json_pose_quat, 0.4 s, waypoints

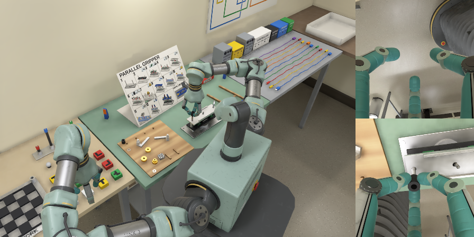R 366 -363 129, 0 1 -100, -79 -61 0, 12, tips 0 -15 146, 11 6 146, -13 7 146. L 353 321 298, 0 0 -100, 0 -100 0, 50, tips 0 33 147, 29 -16 147, -29 -17 146. Base. Camera -174 647 1130, 39 -63 -67, -84 -55 3
{"right": {"position": [0.366, -0.363, 0.129], "rotation": [0.003, -0.898, 0.441, 0.003], "gripper": 0.012, "thumb": [0.000, -0.015, 0.146], "index": [0.011, 0.006, 0.146], "middle": [-0.013, 0.007, 0.146]}, "left": {"position": [0.353, 0.321, 0.298], "rotation": [0.000, -1.000, 0.000, 0.001], "gripper": 0.050, "thumb": [0.000, 0.033, 0.147], "index": [0.029, -0.016, 0.147], "middle": [-0.029, -0.017, 0.146]}, "base": [0.000, 0.000, 0.000]}

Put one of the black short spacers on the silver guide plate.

{"right": {"position": [0.366, -0.363, 0.115], "rotation": [0.000, -0.898, 0.441, -0.001], "gripper": 0.000, "thumb": [0.000, -0.009, 0.143], "index": [0.002, 0.002, 0.141], "middle": [-0.004, 0.002, 0.141]}, "left": {"gripper": 0.051}}
